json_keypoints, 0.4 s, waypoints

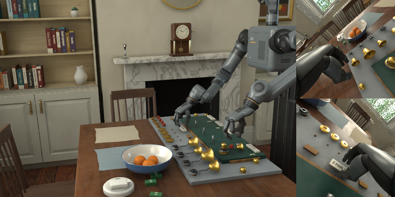R 558 -63 60, -1 0 -100, 100 4 -1, 29, tips 17 24 124, 26 70 125, 6 70 125, -13 40 67. L 477 476 184, 0 0 -100, -100 -3 0, 29, tips 16 -24 123, 26 -70 124, 6 -70 124, -13 -40 66. Base. Camera 1011 1602 654, -14 -96 -24, -99 15 -3
{"right": {"points": [559.3, -62.4, 180.2, 533.6, -63.7, 60.4, 583.0, -61.5, 60.0], "thumb": [16.6, 24.0, 123.7], "index": [25.6, 69.7, 125.1], "middle": [5.6, 70.1, 125.0], "ring": [-13.1, 40.2, 66.6]}, "left": {"points": [476.5, 475.8, 304.1, 452.0, 475.4, 184.1, 501.3, 477.0, 184.2], "thumb": [16.4, -24.2, 123.1], "index": [25.7, -70.3, 124.3], "middle": [5.6, -69.8, 124.2], "ring": [-13.1, -39.9, 66.3]}, "base": [0.0, 0.0, 0.000]}

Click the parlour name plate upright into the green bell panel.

{"right": {"points": [557.0, -62.1, 171.2, 532.2, -63.4, 51.3, 581.3, -61.3, 51.2], "thumb": [16.7, 24.1, 123.7], "index": [25.7, 69.6, 125.1], "middle": [5.6, 69.1, 125.0], "ring": [-13.2, 40.2, 66.0]}, "left": {"points": [476.3, 475.7, 304.3, 452.0, 475.4, 184.3, 501.1, 476.9, 184.3], "thumb": [16.4, -24.0, 123.1], "index": [25.4, -70.3, 124.3], "middle": [5.6, -69.9, 124.2], "ring": [-13.2, -39.9, 65.9]}}
